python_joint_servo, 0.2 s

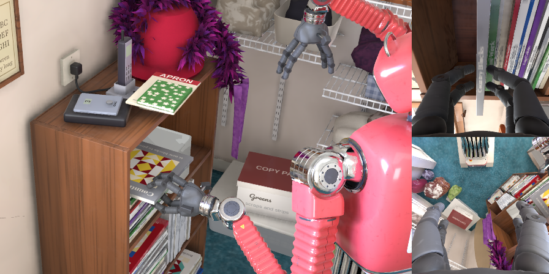R joints 115 3 -69 75 104 -115 -12, 469 46 477, 0 0 -100, 0 100 0, 126, tips 18 -74 147, 18 74 147, -18 74 147, -18 -74 147. L joints -17 4 17 131 -53 -39 58, 418 506 186, 71 71 -1, 0 -1 -100, 20, tips 18 19 146, 18 -18 146, -18 -19 146, -18 19 146. Torso joints 357. Camera -958 980 1263, 78 -35 -52, -37 -93 7
right.servo_j([2.009, 0.057, -1.208, 1.308, 1.817, -2.010, -0.204])
right.gripper.move(0.126)
right.move_thumb(0.018, -0.074, 0.147)
right.move_index(0.018, 0.074, 0.147)
right.move_middle(-0.018, 0.074, 0.147)
right.move_ring(-0.018, -0.074, 0.147)
left.servo_j([-0.289, 0.073, 0.288, 2.283, -0.930, -0.689, 1.013])
left.gripper.move(0.020)
left.move_thumb(0.018, 0.019, 0.146)
left.move_index(0.018, -0.018, 0.146)
left.move_middle(-0.018, -0.019, 0.146)
left.move_ring(-0.018, 0.019, 0.146)
torso.move(0.357)

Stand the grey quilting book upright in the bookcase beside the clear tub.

left.gripper.move(0.014)
left.move_thumb(0.018, 0.015, 0.146)
left.move_index(0.018, -0.014, 0.146)
left.move_middle(-0.018, -0.015, 0.146)
left.move_ring(-0.018, 0.015, 0.146)
